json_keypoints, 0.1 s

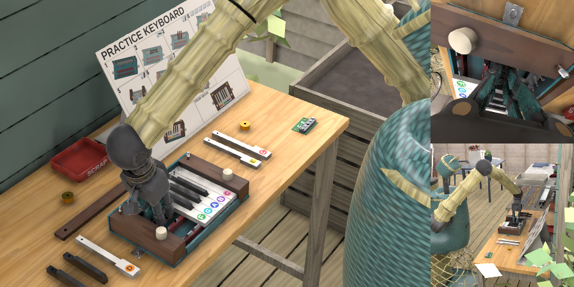R 546 222 40, -1 -31 -95, 100 0 -1, 15. Camera -189 1017 1049, 47 -64 -61, -80 -60 0
{"arm": {"points": [546.5, 258.9, 154.3, 528.4, 222.1, 40.2, 563.1, 221.9, 40.0]}}

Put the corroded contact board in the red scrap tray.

{"arm": {"points": [546.5, 259.0, 166.5, 535.9, 222.1, 52.4, 555.9, 222.0, 52.3]}}
